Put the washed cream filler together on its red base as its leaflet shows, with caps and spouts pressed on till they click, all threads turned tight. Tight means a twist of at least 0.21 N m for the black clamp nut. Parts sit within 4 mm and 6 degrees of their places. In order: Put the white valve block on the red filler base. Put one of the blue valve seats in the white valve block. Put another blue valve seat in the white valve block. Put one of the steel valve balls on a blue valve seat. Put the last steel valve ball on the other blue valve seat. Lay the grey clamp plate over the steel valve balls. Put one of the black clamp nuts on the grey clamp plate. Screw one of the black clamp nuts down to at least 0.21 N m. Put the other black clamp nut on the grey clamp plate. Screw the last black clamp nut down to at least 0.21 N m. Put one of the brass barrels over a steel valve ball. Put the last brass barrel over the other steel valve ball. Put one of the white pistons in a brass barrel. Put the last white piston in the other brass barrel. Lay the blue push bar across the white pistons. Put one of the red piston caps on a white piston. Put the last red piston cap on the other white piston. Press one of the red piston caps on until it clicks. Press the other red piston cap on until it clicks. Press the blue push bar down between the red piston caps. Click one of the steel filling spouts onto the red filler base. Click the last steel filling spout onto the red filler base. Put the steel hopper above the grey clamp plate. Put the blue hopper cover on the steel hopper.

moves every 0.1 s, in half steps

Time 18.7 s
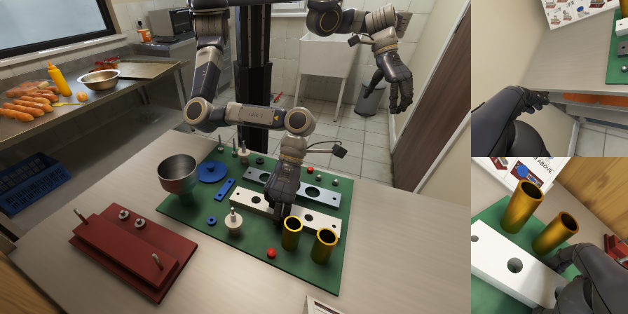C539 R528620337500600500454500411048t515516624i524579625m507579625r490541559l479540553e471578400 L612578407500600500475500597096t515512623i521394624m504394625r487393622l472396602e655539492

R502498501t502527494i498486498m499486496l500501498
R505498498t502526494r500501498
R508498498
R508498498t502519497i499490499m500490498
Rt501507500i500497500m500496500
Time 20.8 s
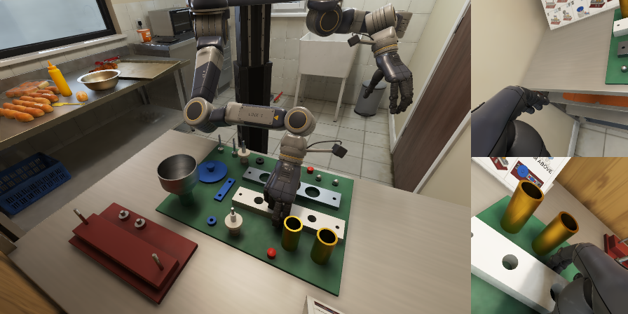C539 R528620338500600500454500411065t515507625i524587626m506587626r490540566l479539560e471578400 L612578407500600500475500597096t515512623i521394624m504394625r487393622l472396602e655539492

Rt500511500i500489500m500489500
Rt500501500i501500500m500499500
Rt501509500i500496500m500496499r500500499l500500499
Rt501519497i499492499m500491497r500500497l500500497
Rt502531493i498483498m500484496l501500497
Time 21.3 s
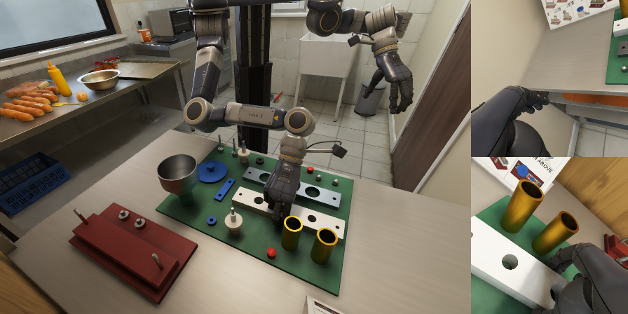C539 R528620338500600500454500411050t515515625i524580626m506580625r490540565l479539558e471578400 L612578407500600500475500597096t515512623i521394624m504394625r487393622l472396602e655539492

Rt502530492m500485496r500500497
Rt503531492i499483497m499482496r500500497l501501497
hold
Rr500500497l500500498
Rm500483496r499500497l500500498
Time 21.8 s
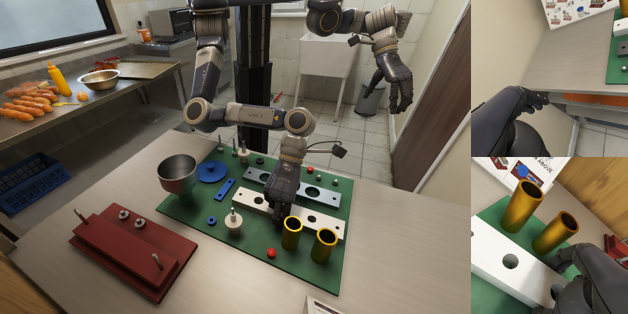C539 R527620337500600500454500411048t515516625i524579625m506579625r491540560l479540554e471578400 L612578407500600500475500597096t515512623i521394624m504394625r487393622l472396602e655539492

Rt502529493i499485498m500484496l500500498
Rt502528493m500485496r500501498l500501498
Rt501526494i499487498m500486497
R499492502t501525495r500501499l500501499e498492495
R499486502t501524495m499487497r499501499l500501499e498490492
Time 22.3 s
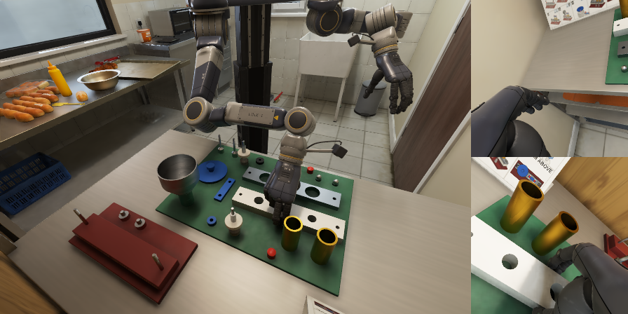C539 R528620338500600500454500411048t515516625i524579626m507579625r490541557l479541552e471578399 L612578407500600501475500597096t515512623i521394624m504394625r487393622l472396602e655539492

R497482501i499488498
R497480501r500501499l500501499
hold
R499488502
hold
